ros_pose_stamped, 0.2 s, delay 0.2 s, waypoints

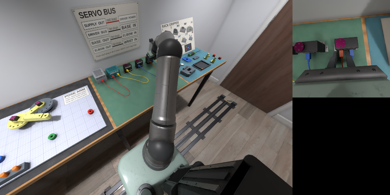R 634 -388 43, 48 0 -88, 0 -100 0, 27. Camera -6 107 526, 51 -36 -78, -58 -82 0
pose: {position: {x: 0.6342, y: -0.3879, z: 0.0426}, orientation: {x: -0.969, y: 0.000, z: -0.246, w: 0.001}}
gripper: {position: 0.0269}

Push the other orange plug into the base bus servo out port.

pose: {position: {x: 0.6226, y: -0.3867, z: 0.0571}, orientation: {x: -0.970, y: -0.003, z: -0.244, w: 0.004}}
